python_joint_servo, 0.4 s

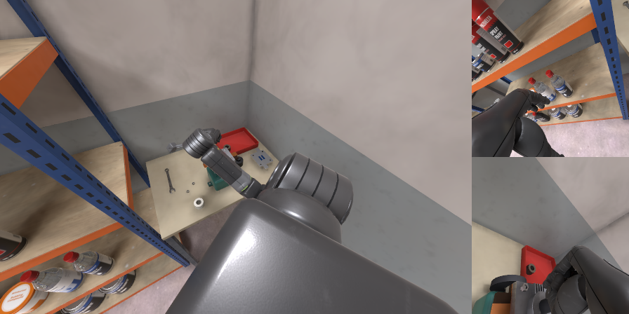R joints 9 21 4 124 -25 -104 35, 387 -438 235, 1 -31 -95, 58 -77 26, 0, tips 21 44 81, 18 47 124, 6 44 74, -10 40 66, -22 39 60. L joints -11 6 -3 136 5 -88 3, 329 198 142, 0 0 -100, -100 8 0, 96, tips 15 12 123, 21 -106 124, 4 -106 125, -13 -107 122, -28 -104 102. Torso joints 384. Base. Head -58 47. Camera 32 -68 715, 36 -57 -74, -85 -53 0
right.servo_j([0.161, 0.360, 0.076, 2.167, -0.444, -1.817, 0.609])
right.gripper.move(0.000)
right.move_thumb(0.021, 0.044, 0.081)
right.move_index(0.018, 0.047, 0.124)
right.move_middle(0.006, 0.044, 0.074)
right.move_ring(-0.010, 0.040, 0.066)
right.move_little(-0.022, 0.039, 0.060)
left.servo_j([-0.187, 0.112, -0.057, 2.374, 0.084, -1.528, 0.054])
left.gripper.move(0.096)
left.move_thumb(0.015, 0.012, 0.123)
left.move_index(0.021, -0.106, 0.124)
left.move_middle(0.004, -0.106, 0.125)
left.move_ring(-0.013, -0.107, 0.122)
left.move_little(-0.028, -0.104, 0.102)
torso.move(0.384)
base.move(0.000, 0.000, 0.000)
head.move(-1.013, 0.827)

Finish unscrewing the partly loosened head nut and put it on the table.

right.gripper.move(0.052)
right.move_thumb(0.014, -0.006, 0.124)
right.move_index(0.014, 0.104, 0.124)
right.move_middle(0.006, 0.043, 0.074)
right.move_little(-0.021, 0.039, 0.060)
head.move(-1.012, 0.826)
